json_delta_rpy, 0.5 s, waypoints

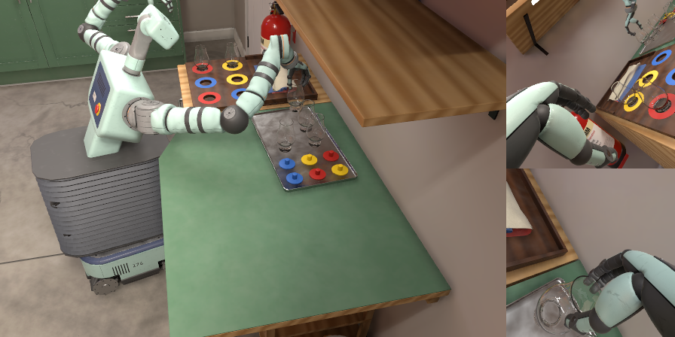R 707 -279 140, 0 0 -100, 99 17 0, 40, tips 13 9 104, 17 63 105, 3 61 105. L 396 387 222, 34 -25 -91, -73 53 -42, 52, tips 13 -7 105, 18 -71 106, 4 -72 106. Base. Camera 3 -1502 943, 30 70 -65, 92 -40 0

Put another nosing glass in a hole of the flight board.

{"right": {"position": {"x": -76.0, "y": 55.2, "z": 19.3}, "rotation": {"roll": -0.1, "pitch": -0.3, "yaw": -0.2}, "grip": 0.30, "thumb": {"thumb_x": 0.8, "thumb_y": 14.7, "thumb_z": -1.9}, "index": {"index_x": -0.4, "index_y": -9.5, "index_z": -1.9}, "middle": {"middle_x": 1.0, "middle_y": -3.3, "middle_z": -1.1}}, "left": {"position": {"x": -0.2, "y": 0.3, "z": -0.1}, "rotation": {"roll": 0.1, "pitch": 0.0, "yaw": 0.1}, "thumb": {"thumb_x": 0.1, "thumb_y": 0.3, "thumb_z": 0.0}, "index": {"index_x": 0.0, "index_y": -0.2, "index_z": 0.0}, "middle": {"middle_x": 0.0, "middle_y": -0.2, "middle_z": 0.0}}, "base": {"forward": 0.0, "left": -0.1, "turn_left": 0.0}}
